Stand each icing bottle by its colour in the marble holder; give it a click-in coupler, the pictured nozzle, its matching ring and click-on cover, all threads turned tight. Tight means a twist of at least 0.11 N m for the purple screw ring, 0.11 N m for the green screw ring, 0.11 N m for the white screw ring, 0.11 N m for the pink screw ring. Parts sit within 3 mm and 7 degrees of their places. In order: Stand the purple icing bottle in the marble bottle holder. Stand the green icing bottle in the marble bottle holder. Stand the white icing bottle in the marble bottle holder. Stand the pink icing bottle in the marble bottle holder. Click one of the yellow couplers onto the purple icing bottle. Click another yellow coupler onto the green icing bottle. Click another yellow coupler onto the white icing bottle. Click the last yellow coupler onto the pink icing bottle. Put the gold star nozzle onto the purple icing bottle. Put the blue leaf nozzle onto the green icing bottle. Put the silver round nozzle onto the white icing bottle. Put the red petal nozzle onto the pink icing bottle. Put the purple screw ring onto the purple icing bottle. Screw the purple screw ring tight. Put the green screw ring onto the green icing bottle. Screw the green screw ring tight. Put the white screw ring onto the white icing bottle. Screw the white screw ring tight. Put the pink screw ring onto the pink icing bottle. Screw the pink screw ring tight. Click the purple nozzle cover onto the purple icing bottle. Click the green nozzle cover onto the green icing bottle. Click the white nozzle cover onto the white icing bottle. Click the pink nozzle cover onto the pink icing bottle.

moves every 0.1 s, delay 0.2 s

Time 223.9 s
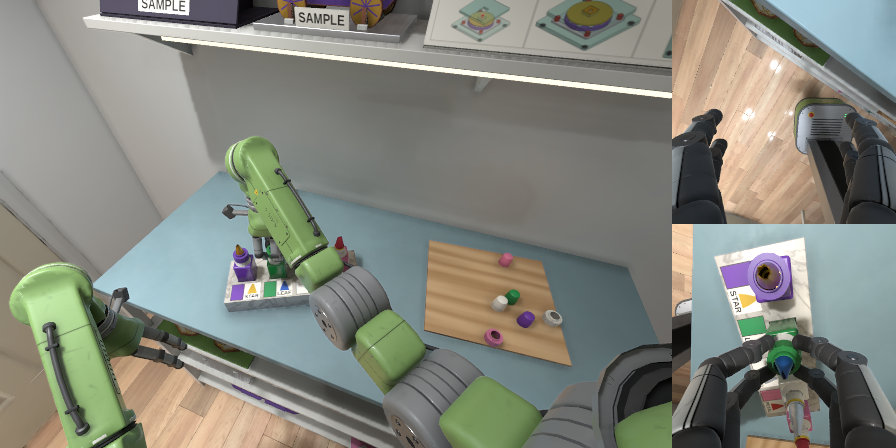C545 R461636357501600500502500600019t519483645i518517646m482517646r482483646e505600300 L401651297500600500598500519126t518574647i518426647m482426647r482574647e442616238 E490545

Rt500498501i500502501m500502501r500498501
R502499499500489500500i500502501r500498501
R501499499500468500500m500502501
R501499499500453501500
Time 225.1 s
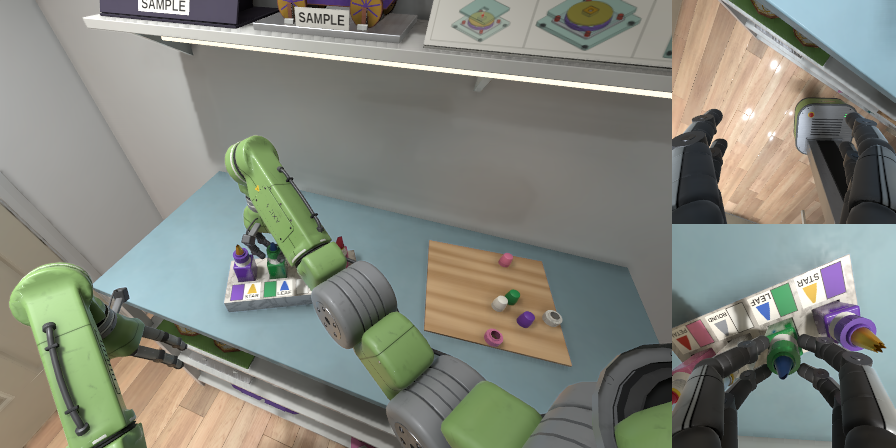C545 R461636357500600500401500511029t518477646i518522646m482522647r482478647e506594298 L401651297500600500598500519126t518574647i518426647m482426647r482574647e442616238 E490545

R501499499500448500500
R501498499500448501500
R501499498500448501500
R502500499500448500500e500499500
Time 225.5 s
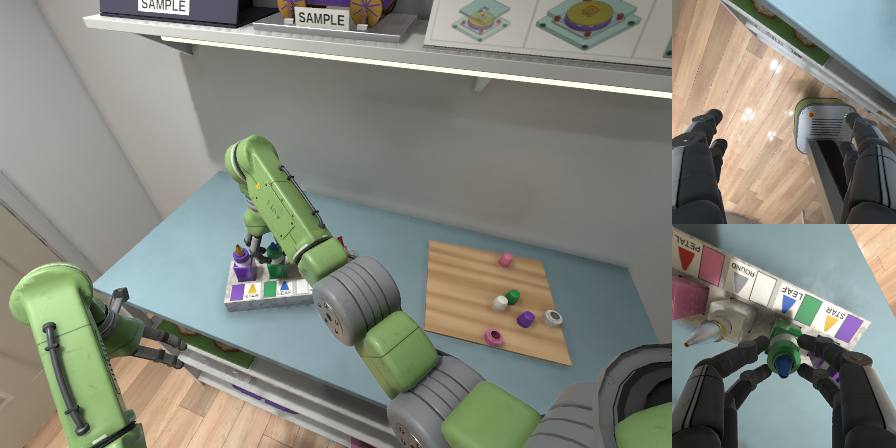C545 R461636357500600500421500438029t518477646i518522646m482522647r482478647e506590297 L401651297500600500598500519126t518574647i518426647m482426647r482574647e442616238 E490545

R501499499500448500500
R501498499500448500500e499499501
R502499499501448500500e499502501
R502500499501448500500
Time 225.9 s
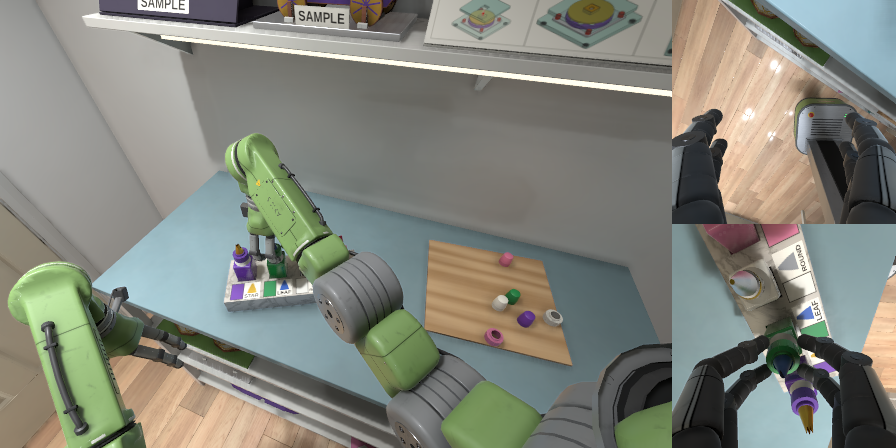C545 R461635357500600499487499401029t518477646i518522646m482522647r482478647e507587297 L401650297500600500598500519126t518574647i518426647m482426647r482574647e442616238 E490545

R501499499500448500500e499498501
R501499499500448500500e499499502
R501499499500448500500e499500501
R501499499500448500500e500501501
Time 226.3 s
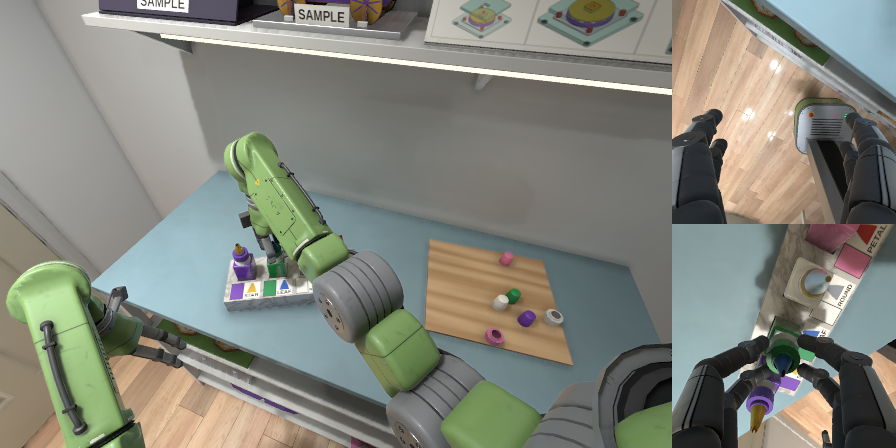C545 R461634357500600500560499420029t518477646i518522646m482522647r482478647e507586297 L401650297500600500598500519126t518574647i518426647m482426647r482574647e442615238 E490545

R501499499500448500500e500501501
R502499499500460501500e500501501
R502499499500480501500
hold
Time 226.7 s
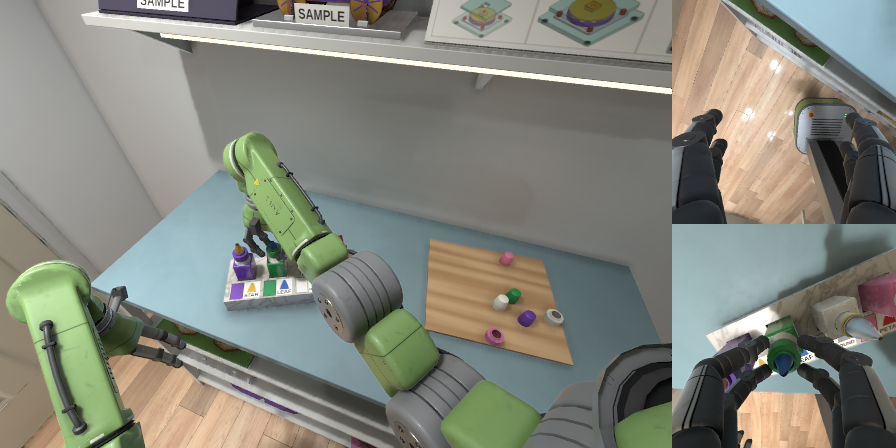C545 R461634357501600500598499483029t518477646i518522646m482522647r482478647e507587297 L401650297500600500598500519126t518574647i518426647m482426647r482574647e442615238 E490545

hold
R501500499500500500500
hold
R501499499t500505500i500495500m500495500r500505500
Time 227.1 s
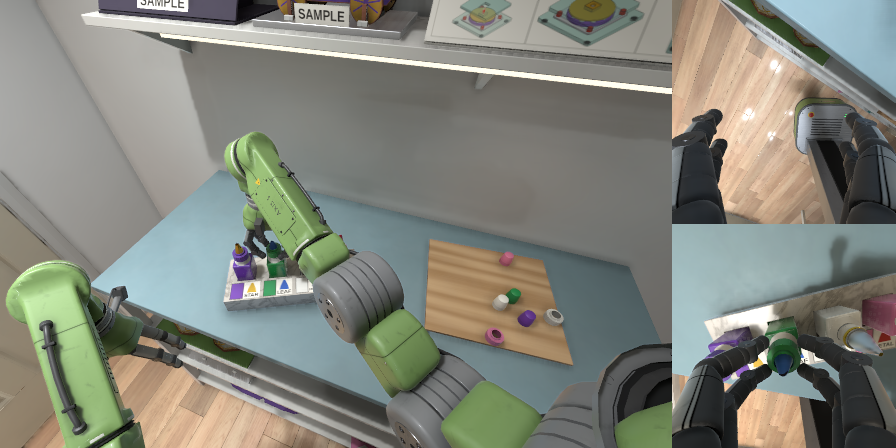C545 R461634357500600500600500493029t518477646i518522646m482522647r482478647e507587297 L401650297500600500598500519126t518574647i518426647m482426647r482574647e442615238 E490545

hold
Rt500505500m500495500r500505500
Rt500505500i500495500m500495500r500505500
Rt500505500i500495500m500495500r500505500
Rt500502499i500497499m500497499r500502499
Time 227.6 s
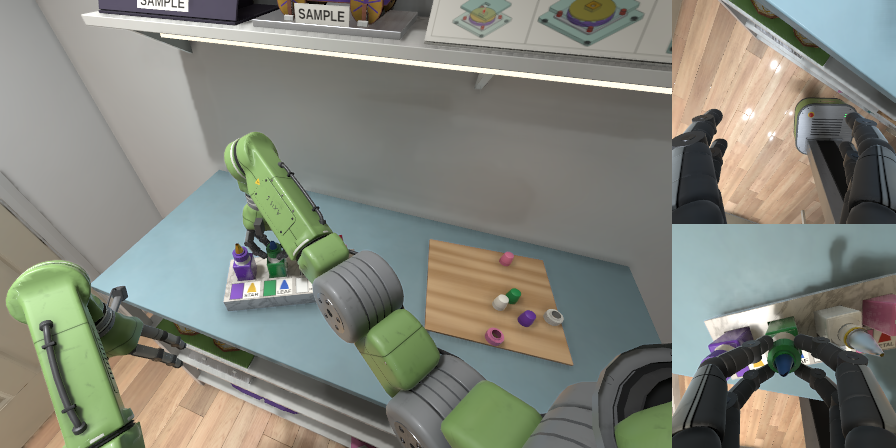C545 R461634357500600500600500493020t518482647i518518647m482518647r482482647e507587297 L401650297500600500598500519126t518574647i518426647m482426647r482574647e442615238 E490545

Rt500505498i500492497m500493497r500506497
Rt500508496i500488495m500489495r500510495
R501499499500512500500i500489496
R501499499500534500500r500508497
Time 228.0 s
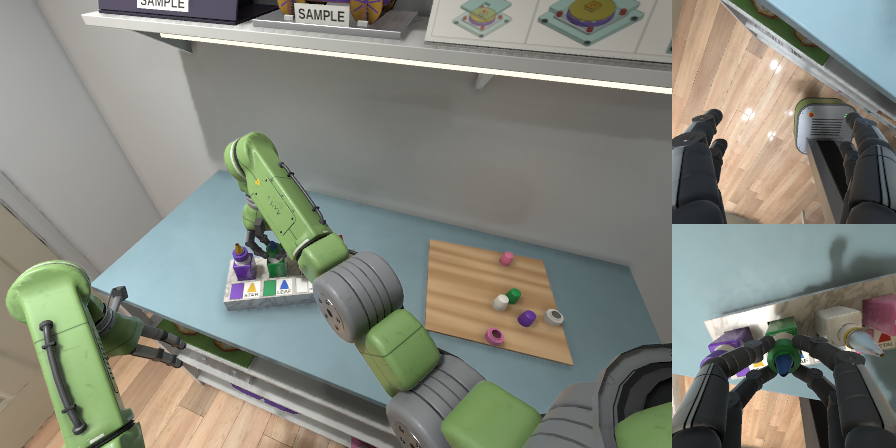C545 R461634357500600500600500493017t518484647i518516646m482515646r482485646e507587297 L401650297500600500598500519126t518574647i518426647m482426647r482574647e442615237 E490545

R501499499500550500500
R502500499500556500500i500489496r500508497
R502500498500556500500t500508497i500488495m500489496r500510497
R501500498500556500500t500510496i500486494m500487495r500512496
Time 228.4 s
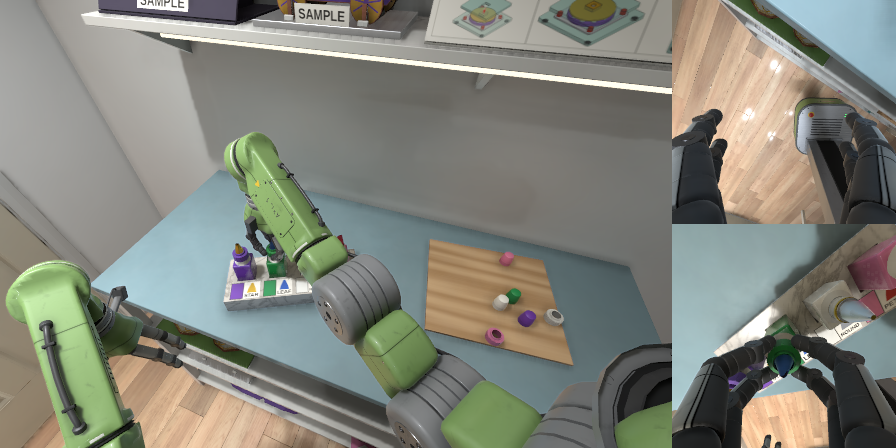C545 R461634357500600500582500443015t518484646i518515646m482514646r482486645e506589297 L401650297500600500598500519126t518574647i518426647m482426647r482574647e442615237 E490545

R501500499500556500500i500486494
R501500499500556500500r500512495e499502502
R502499499500555500500
R502499498500555500500e500500502
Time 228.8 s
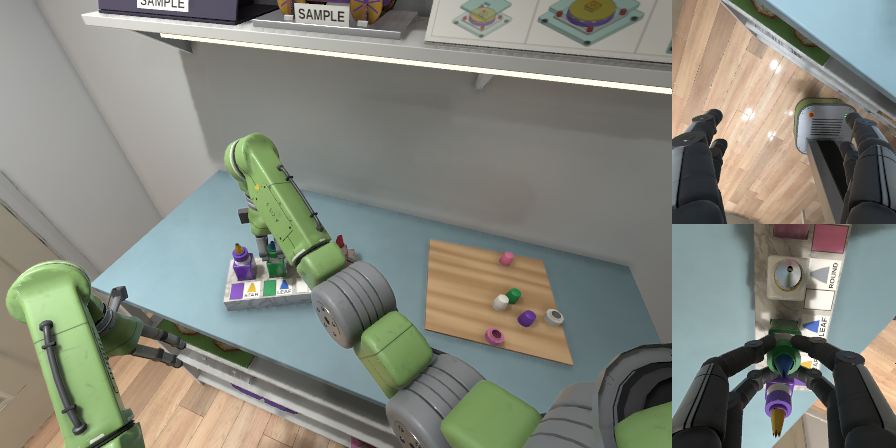C545 R461635357500600500513500401014t518485646i518515646m482514646r482487645e506594298 L401650297500600500598500519126t518574647i518426647m482426647r482574647e442615237 E490545

R502499499500556500500e500499502
R501500499500556500500e500499502
R501500498500556500500e500500502
R501499498500556500500e500500502
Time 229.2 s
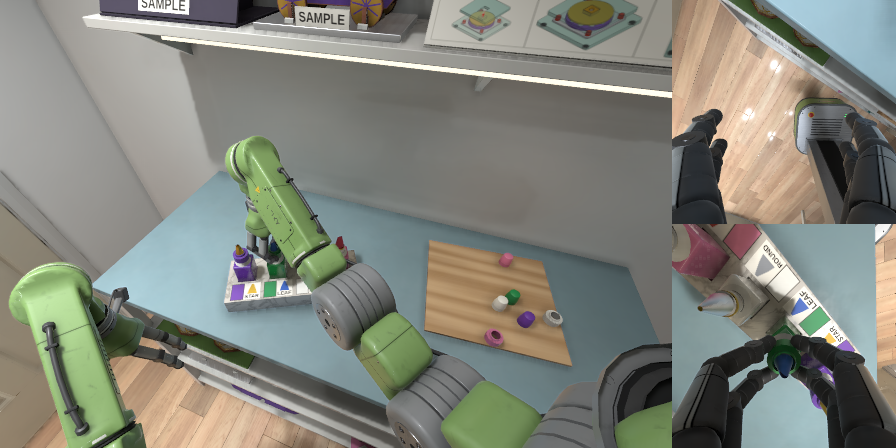C545 R461636357500600500444500417014t518485646i518515646m482514646r482487645e506596298 L401651297500600500598500519126t518574647i518426647m482426647r482574647e442616237 E490545

R502499499500556501500e500500502
R502500499500556501500e500500502
R502499499500555500500e500498502
R501499498500556500500e499498502
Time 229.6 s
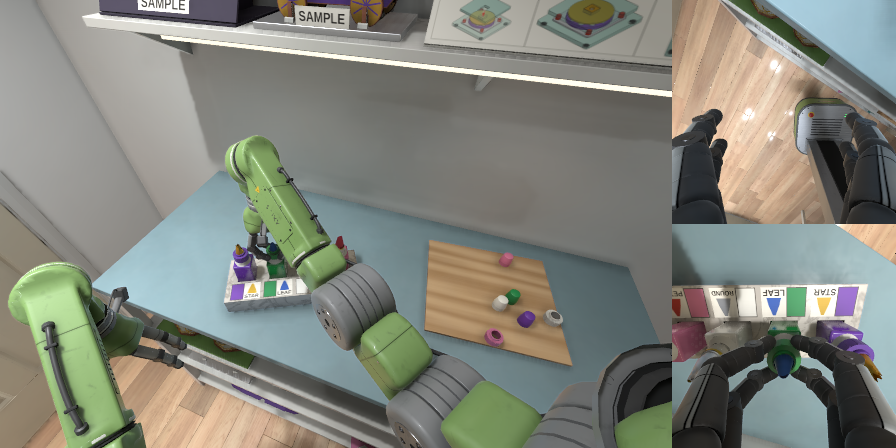C545 R461636357500600500400500496014t518485646i518515646m482514646r482487645e506596298 L401651297500600500598500519126t518574647i518426647m482426647r482574647e442616237 E490545

R501500498500556500500e500500502
R501499498500556500500e500500502
R501499499500556500500e500499502
R501499499500556501500
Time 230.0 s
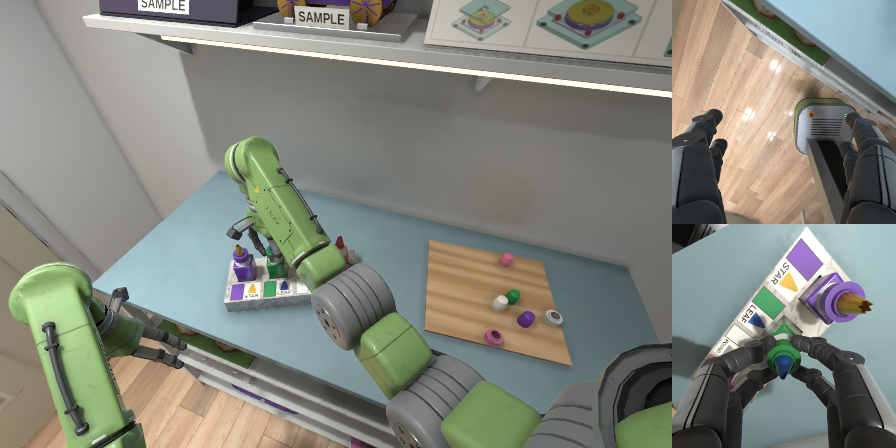C545 R461636357500600500429500570014t518485646i518515646m482514646r482487645e506596298 L401651297500600500598500519126t518574647i518426647m482426647r482574647e442616237 E490545

R501499499500555501500e499506503
R502499499500556500500
R502499499500544500500
R501499499500521500500
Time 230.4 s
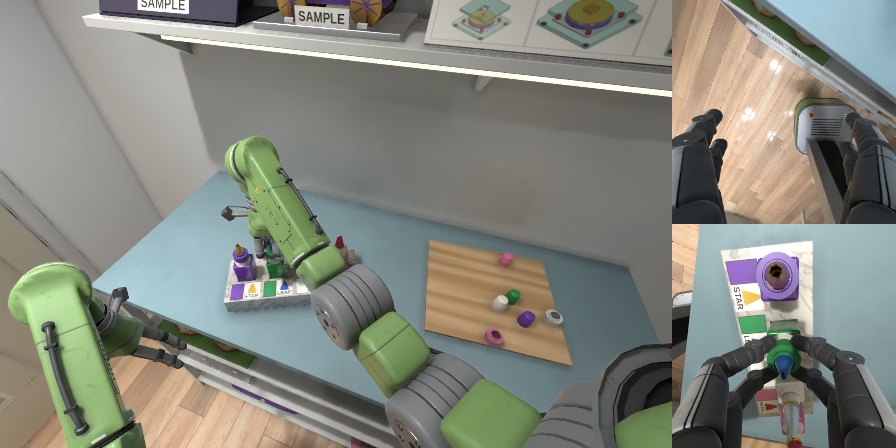C545 R461635357500600500504500600014t518485646i518515646m482514646r482487645e505597299 L401650297500600500598500519126t518574647i518426647m482426647r482574647e442616237 E490545

R501499499500505500500
Rt500507497i501491496m501492497r501506498
hold
hold
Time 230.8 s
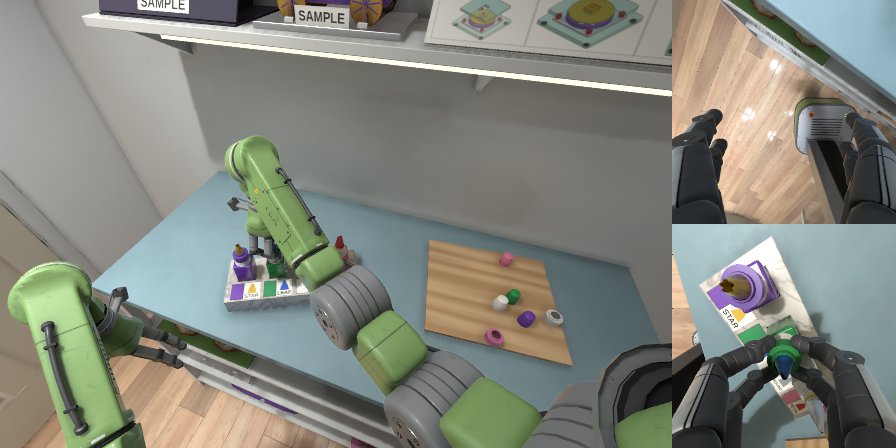C545 R461636357500600500533500594014t518485646i518515646m482514646r482487645e505598299 L401650297500600500598500519126t518574647i518426647m482426647r482574647e442616237 E490545

Rr501507498
R503499498
hold
hold
R502500499
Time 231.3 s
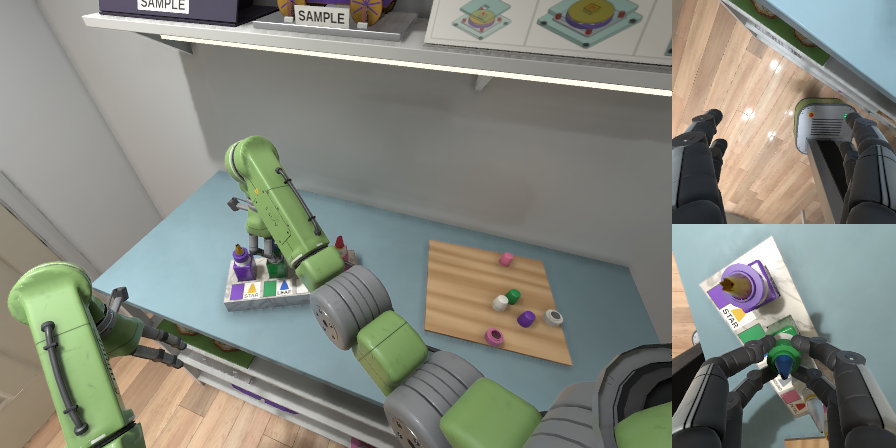C545 R461636357500600500532500595015t519484646i518515645m482514646r482486646e505598299 L401650297500600500598500519126t518574647i518426647m482426647r482574647e442616237 E490545

hold
Rt499506498i501492498m501494498r501506498
Rt500502499i500497499m500497499r500503499
Rt500499500i500501500m500501500r500499500
Rt500499500m500501500
Rt500498500i500501500m500502500r500498500
Rt500498500i500502500m500502500r500498500
Rt500496500i500504500m500504500r500496500
Ri500504500
Rt500499500m500502500
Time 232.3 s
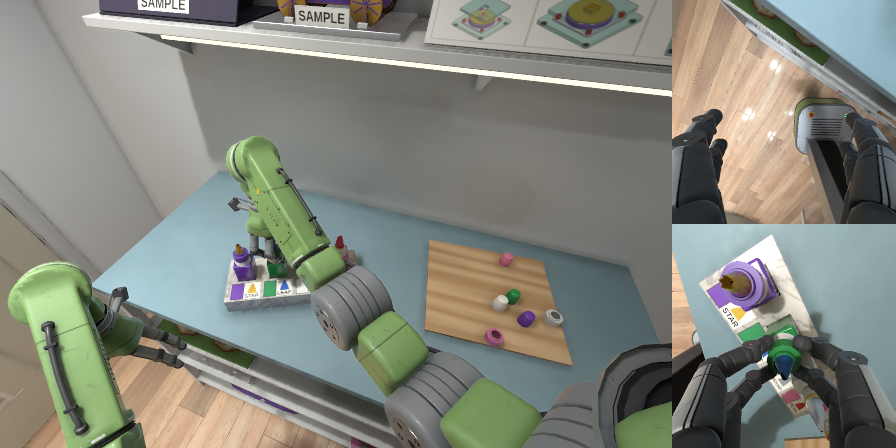C545 R461636357500600500532500595019t519482646i518517646m482517646r482484646e505599299 L401650297500600500598500519126t518574647i518426647m482426647r482574647e442616238 E490545

Ri500502500
R502498499500499500500
R502498499500483500500i500500499
R501499499500463500500i500499500
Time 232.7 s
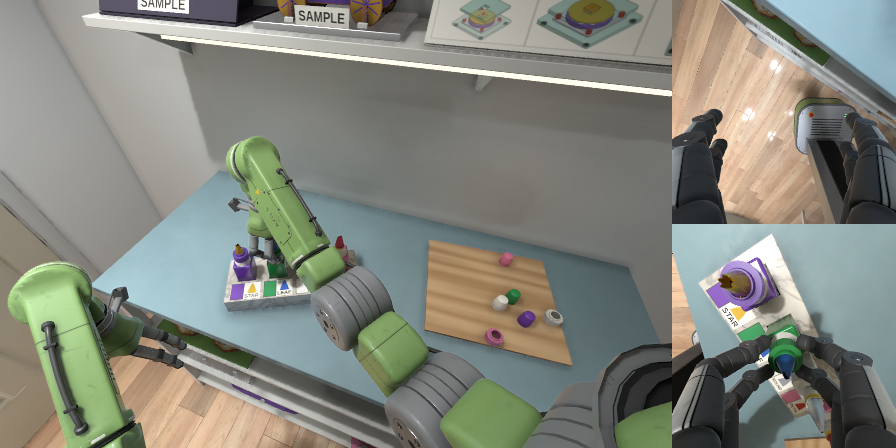C545 R461636357500600500532500595026t519480646i518521646m482519646r482481646e505599299 L401650297500600500598500519126t518574647i518426647m482426647r482574647e442616237 E490545

R501499498500451500500
R501499499500449501500
R501499499500449501500
R502499499500448500500
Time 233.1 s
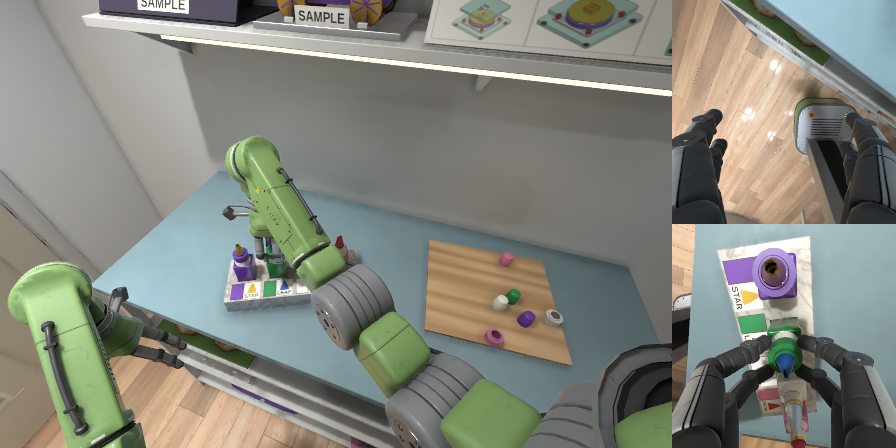C545 R461636357501600500487500599026t519480646i518522646m482519646r482481646e506597298 L401650297500600500598500519126t518574647i518426647m482426647r482574647e442616237 E490545

R502499499500448500500
R501499499500448500500i500498500
R501499499500448500500
R501499499500449500500
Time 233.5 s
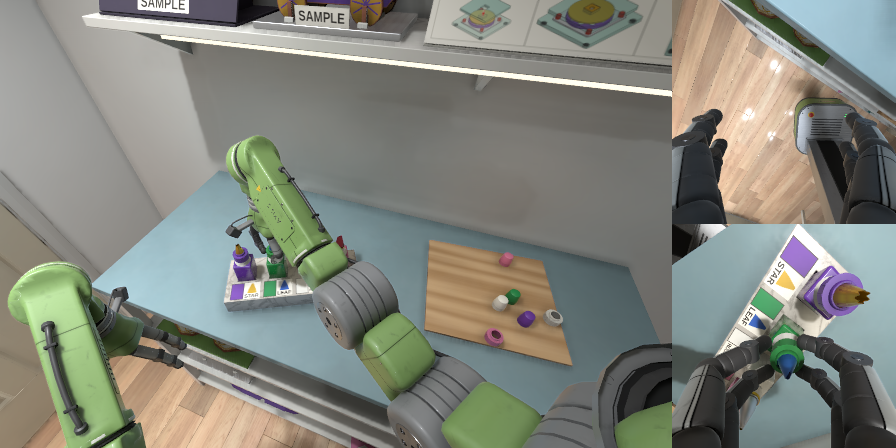C545 R461636357500600500422500562026t519480646i518522646m482519646r482481646e506593298 L401650297500600500598500519126t518574647i518426647m482426647r482574647e442616237 E490545

R502498499500449500500
R502498499500448500500
R501499498500448501500
R501499498500448501500e500498500
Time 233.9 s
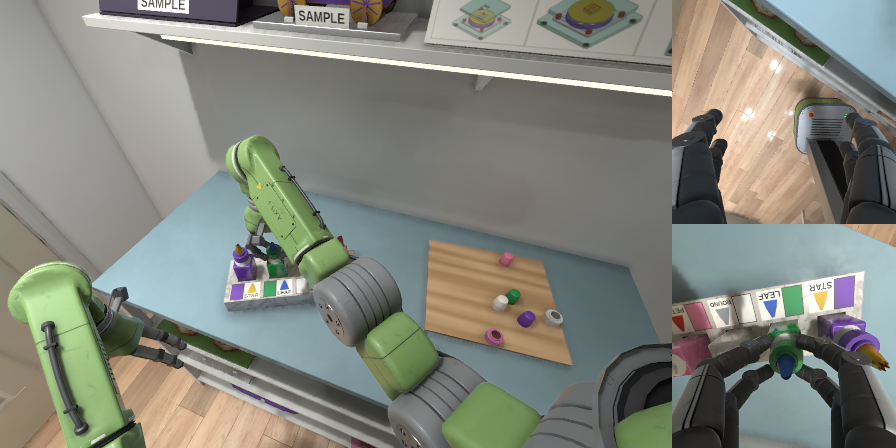C545 R461635357500600500400500491025t519480646i518521646m482519646r482481646e507590297 L401650297500600500598500519126t518574647i518426647m482426647r482574647e442616237 E490545

R502499499500449500500
R502500499500449500500e499500502
R501499499500448500500e499502502
R501499499500448500500
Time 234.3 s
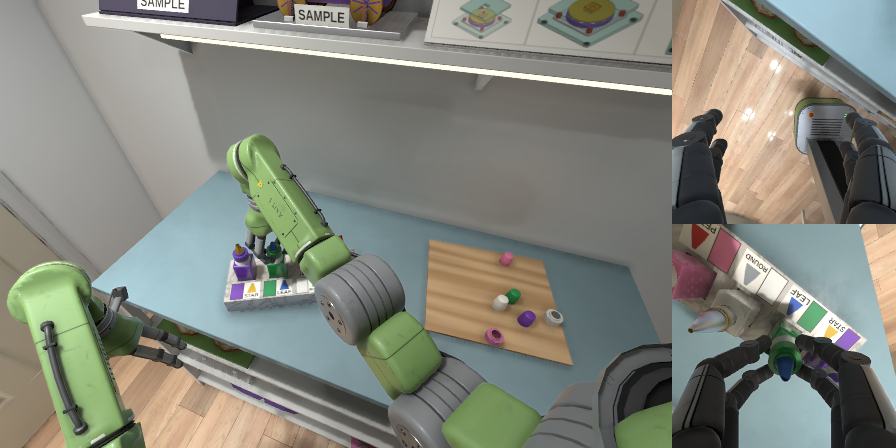C545 R461635357500600500435500424024t519480646i518520646m482520646r482481646e507587297 L401650297500600500598500519126t518574647i518426647m482426647r482574647e442615238 E490545

R501499499501448500500
R502500499500449500500
R502499499500448500500
R501498499500448501500
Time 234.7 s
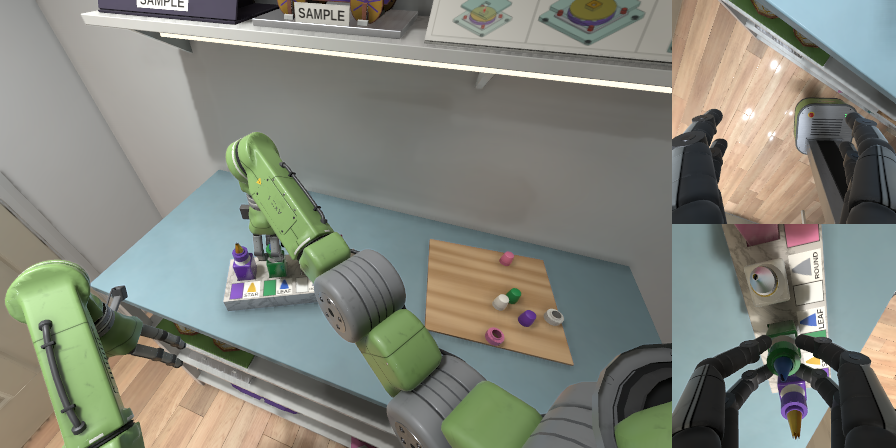C545 R461634357500600500506500400024t519480646i518520646m482520646r482480646e507585296 L401649297500600500598500519126t518574647i518426647m482426647r482574647e442615237 E490545

R501499499500449500500
R501499499500449500500r500502500
R501499499500448500500
R502500499500450501500
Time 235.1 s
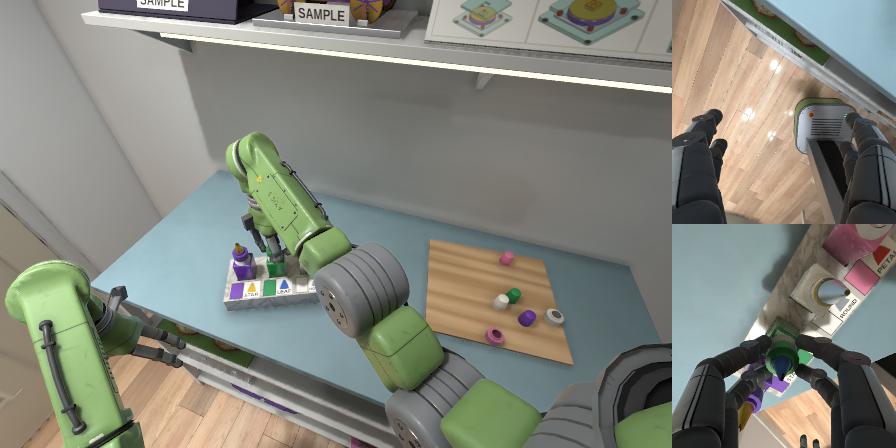C545 R461634357500600499574499432024t519480646i518520646m482520646r482480646e508581296 L401649297500600500598500519126t518574647i518426647m482426647r482574647e442615237 E490545

R502500499500465501500
hold
R501499498500497500500
hold
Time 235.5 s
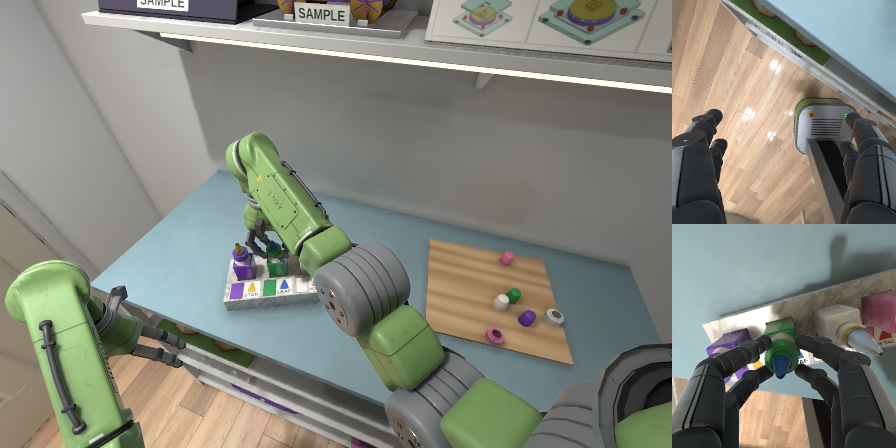C545 R461635357500600499600500493024t519480646i518520646m482520646r482481646e508580296 L401649297500600500598500519126t518574647i518426647m482426647r482574647e442615237 E490545

hold
Rt500498501i500500501m500500501
Ri500497501m500497501r500504501
Ri500496500m500496500r500504500
Ri500495500m500495500r500505500
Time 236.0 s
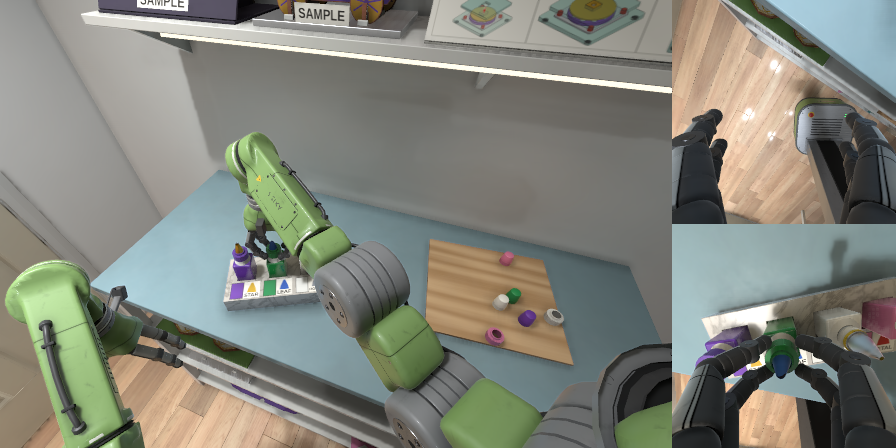C545 R461634357500600499600500496024t519480646i518520646m482520646r482481646e508581296 L401649297500600500598500519126t518574647i518426647m482426647r482574647e442615237 E490545

Rt500501499i500498499m500498499r500502499
Rt500506498i500493497m500493497r500508497
Rt500509497i500489495m500490495r500512495
Rt500506499i500492497m500493498r500509497
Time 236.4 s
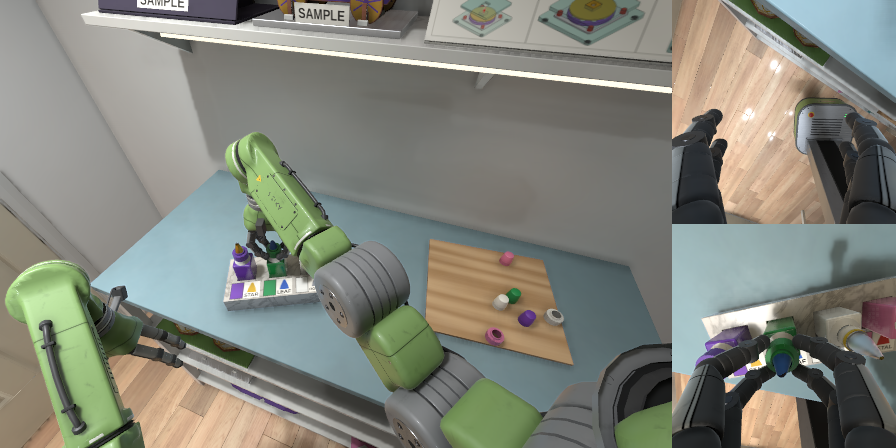C545 R461634357500600499600500496022t519478647i518517647m482516646r482484647e508581296 L401649297500600500598500519126t518574647i518426647m482426647r482574647e442615238 E490545

R502499499501502500500t500505499i500490497r500509497
R502499499501519500500t500505498i500489496m500494498
R501499499500540500500
R501499500500552500500t499506498i500489496m500493497r500510496
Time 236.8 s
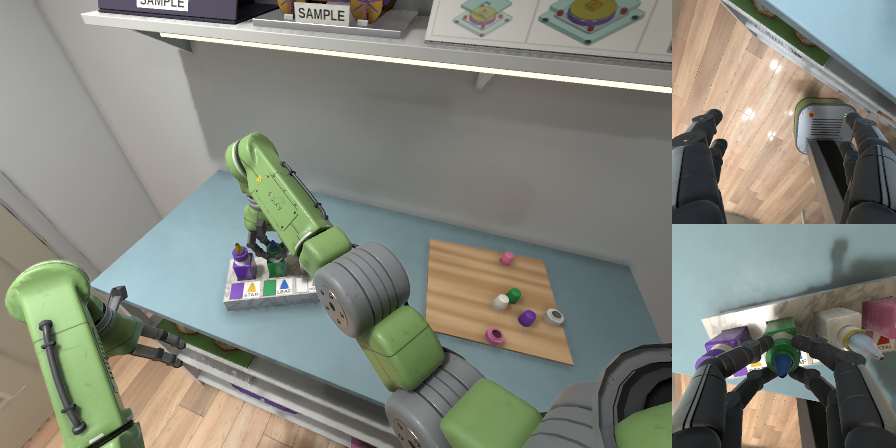C545 R461635357500600500600500495018t519482646i518516646m482512645r482486646e508581296 L401649297500600500598500519126t518574647i518426647m482426647r482574647e442615237 E490545

R501500500500555500500t499507498i500487495m500492497r500511496
R502500499500556500500t499508497i500486494m500491496r500513495
R502500498500556500500t500509497i500485494m500490496
R502500499500556500500
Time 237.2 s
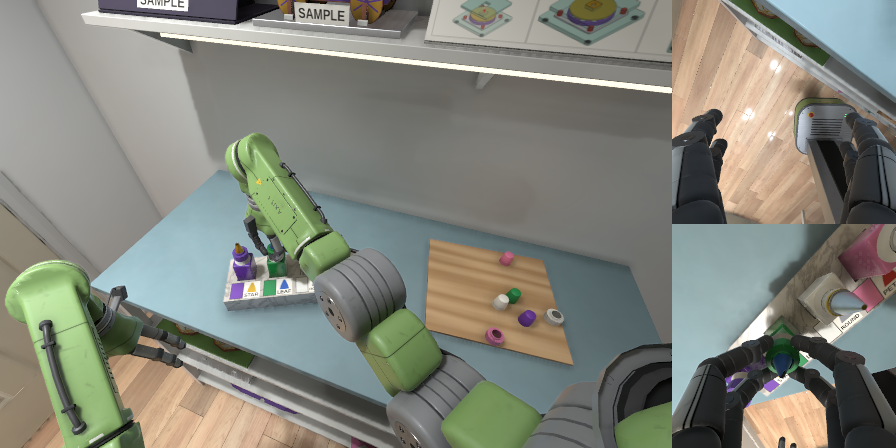C545 R461635357500600500574500432017t519482646i518515646m482511644r482487645e507585297 L401649297500600500598500519126t518574647i518426647m482426647r482574647e442615237 E490545

R502500499500555500500
R502500499500555500500
R501500499500555500500
R501500499500556500500
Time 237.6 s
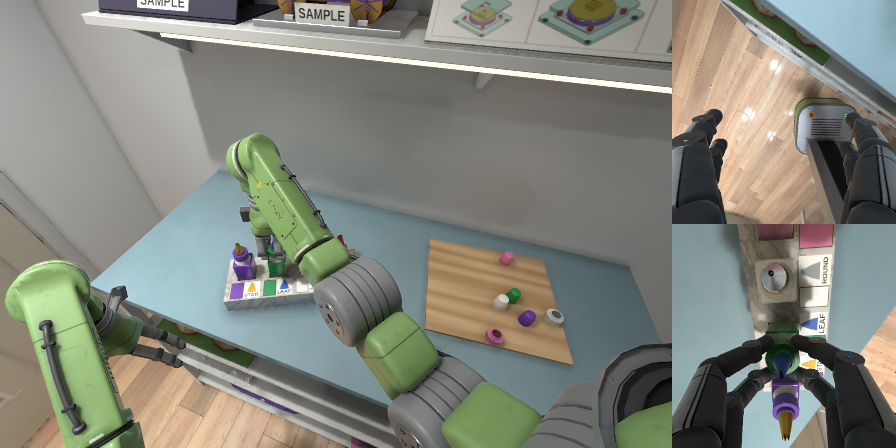C545 R461635357500600500500500400016t519483646i518515646m482510644r482487645e507591297 L401649297500600500598500519126t518574647i518426647m482426647r482574647e442615238 E490545

R502500499500556500500e499504503
R502500499499555500500e499500502
R502500498499555500500e500499502
R502500498500556500500e500499501
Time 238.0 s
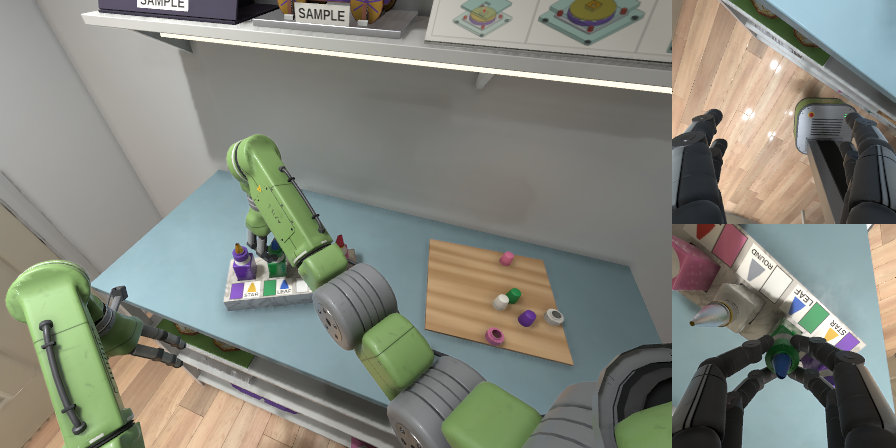C545 R461635357499600500426500433016t519483646i518515646m482510644r482487645e506595298 L401650297500600500598500519126t518574647i518426647m482426647r482574647e442615237 E490545

R501500498500556500500e500498501
R501500498500556500500e499499502
R502500499500556500500e499501502
R502500499500556500500e499500502
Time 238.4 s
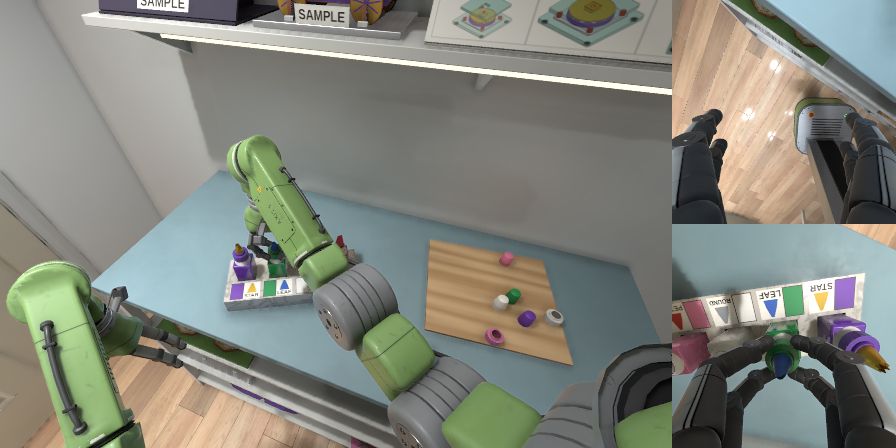C545 R461635357499600500400499508016t519483646i518515646m482510644r482487645e506595298 L401650297500600500598500519126t518574647i518426647m482426647r482574647e442615237 E490545

R501500499500555500500e499499502
R501500499500555500500
R502500499500556500500
R502500499500556500500e498507504
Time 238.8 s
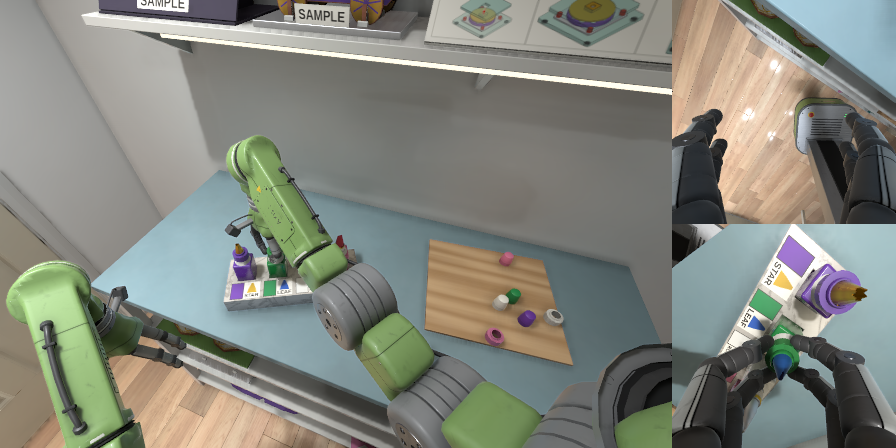C545 R461635357500600500439500579016t519483646i518515645m482510644r482487645e506595298 L401650297500600500598500519126t518574647i518426647m482426647r482574647e442615237 E490545

R502500499500554500500
R501499498500537500500
R501499498500515500500
R501499499500503500500
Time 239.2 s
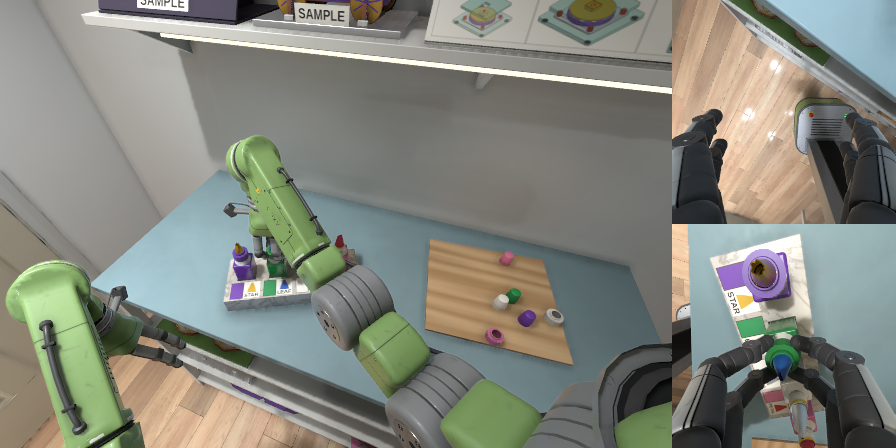C545 R461635357500600500516500599016t519483646i518514645m482510644r482487646e505598299 L401649297500600500598500519126t518574647i518426647m482426647r482574647e442615238 E490545

hold
Ri500488495m500492497r500511495
Rt500504499i500494498m500496499r500505498
Rt500499500i500500501m500501500r500499500
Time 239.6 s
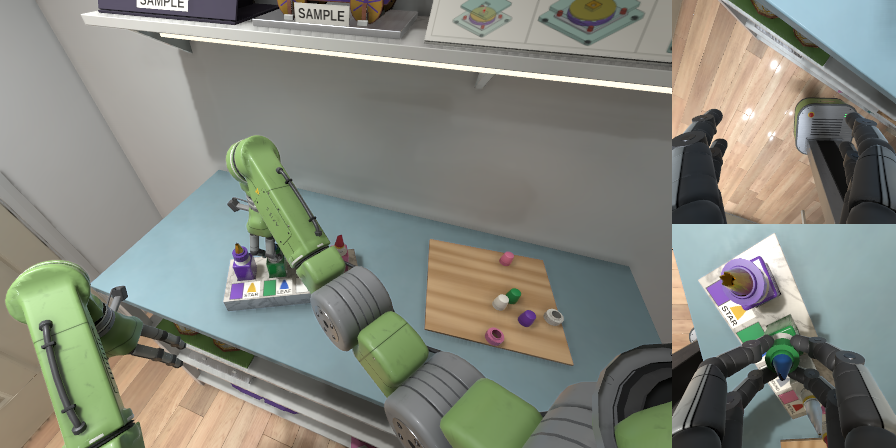C545 R461635357500600500529500596016t519483646i518515645m482510644r482487646e505599299 L401650297500600500598500519126t518574647i518426647m482426647r482574647e442615237 E490545

Ri500501500
Rt500498500i500501500m500502500r500499500
Rt500498500i500502500m500502500r500498500
Rt500497500i500503500m500503500r500497500
Rt500497500m500503500r500497500
Rm500502500r500497500
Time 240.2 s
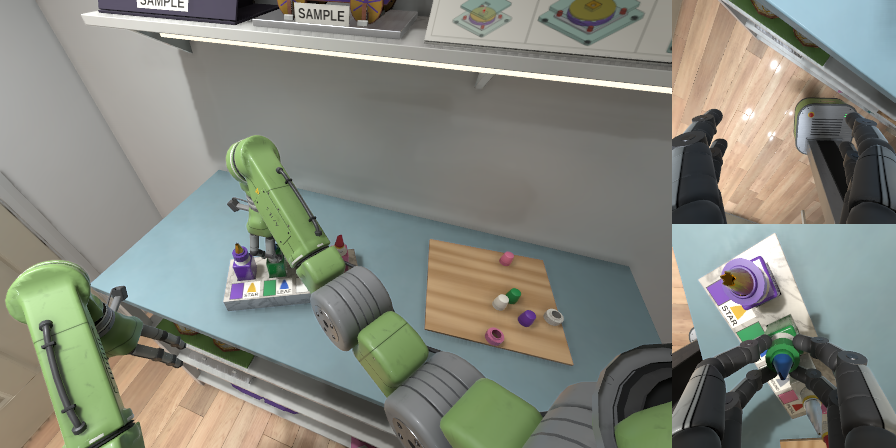C545 R461635357500600500529500596021t519480646i518517646m482513645r482485646e505599299 L401650297500600500598500519126t518574647i518426647m482426647r482574647e442615237 E490545

Rt500501500i500501499r500499500
R502499498500499500500t500502500
R502499499500484500500
R501499499500462500500
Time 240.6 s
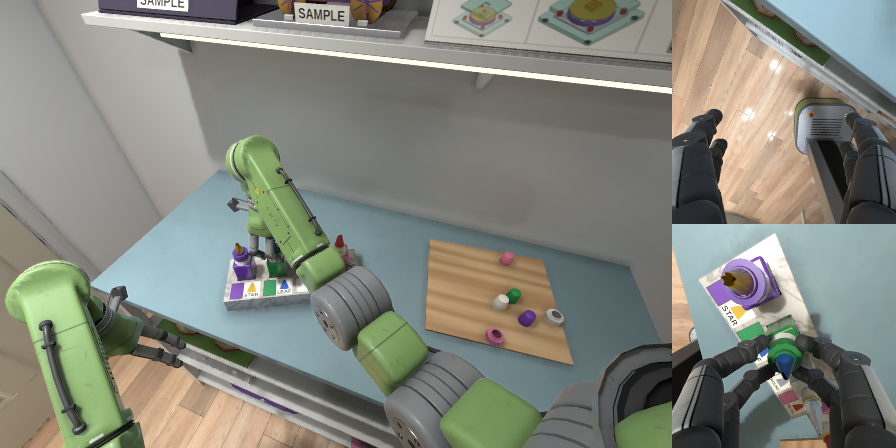C545 R461635357500600500529500596026t519478646i518520646m482515645r482482646e505599299 L401650297500600500598500519126t518574647i518426647m482426647r482574647e442615237 E490545

R501499499500449500500i500499500
R501499498500445500500
R501499499500445500500
R502499499500445500500
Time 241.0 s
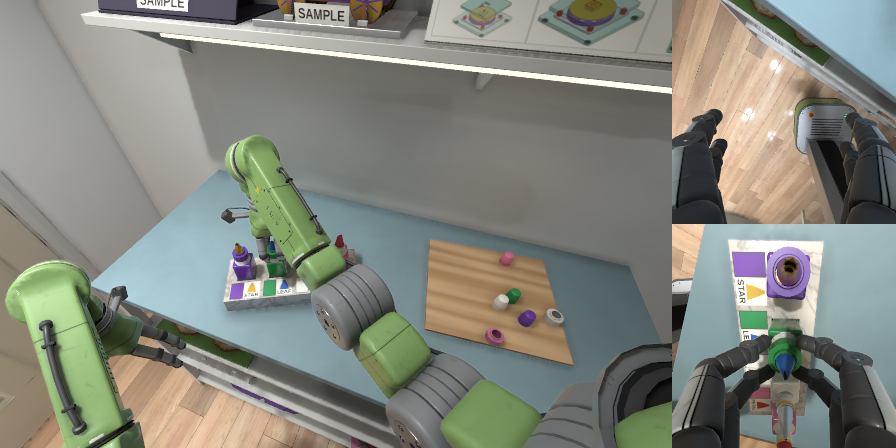C545 R461635357501600500473500596025t519480646i518521645m482516645r482482646e506597298 L401650297500600500598500519126t518574647i518426647m482426647r482574647e442615237 E490545

R502499499500445500500i500499500
R502499499500445500500
R501499499500445500500
R501499499500445500500m500499500
